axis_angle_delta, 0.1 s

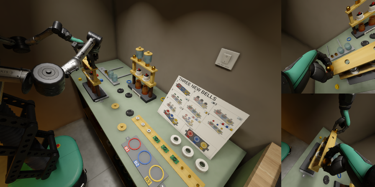R 519 -5 1049, 0 0 -100, 3 100 0, 21, tips 15 28 125, 24 62 126, 7 64 126, -10 40 66, -21 39 59. L 517 224 1052, 1 1 -100, -99 -16 -1, 21, tips 15 -27 125, 24 -62 126, 6 -63 126, -10 -41 66, -21 -39 59. Base. Camera 305 -808 1443, 48 61 -62, 80 -59 4

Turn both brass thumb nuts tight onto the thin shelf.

right position: 0.0 -0.1 0.0; rotation: -0.01 -0.02 -1.00 23.5; gripper: 1.7; thumb: 0.0 0.3 -0.1; index: 0.0 -0.1 0.0; middle: 0.0 -0.2 -0.1; ring: 0.0 0.0 0.0; little: 0.0 0.0 0.0
left position: 0.0 0.0 0.0; rotation: 0.01 0.02 -1.00 23.0; gripper: 0.5; thumb: 0.1 -1.1 -0.3; index: -0.1 0.3 -0.2; middle: 0.0 0.3 -0.3; ring: 0.0 0.0 -0.3; little: 0.1 0.0 -0.2
base: 0.0 0.0 0.0
